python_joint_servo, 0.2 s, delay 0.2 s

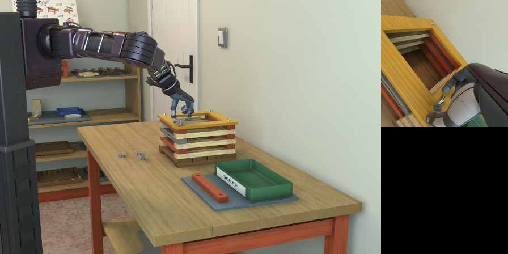R joints 92 98 -115 128 39 -54 70, 372 -385 169, 0 0 -100, 94 -34 0, 27, tips 16 12 105, 13 65 106, 6 37 62, -8 34 56, -18 33 50. Torso joints 714. Base. Camera -1029 -1426 544, 79 57 -23, 58 -81 -1
arm.servo_j([1.607, 1.707, -2.003, 2.237, 0.679, -0.944, 1.214])
arm.gripper.move(0.027)
arm.move_thumb(0.016, 0.012, 0.105)
arm.move_index(0.013, 0.065, 0.106)
arm.move_middle(0.006, 0.037, 0.062)
arm.move_ring(-0.008, 0.034, 0.056)
arm.move_little(-0.018, 0.033, 0.050)
torso.move(0.714)
base.move(0.000, 0.000, 0.000)

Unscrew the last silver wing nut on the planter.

arm.servo_j([1.600, 1.724, -1.983, 2.180, 0.726, -0.897, 1.142])
arm.move_thumb(0.009, 0.011, 0.105)
arm.move_index(0.013, 0.065, 0.105)
arm.move_middle(0.006, 0.036, 0.062)
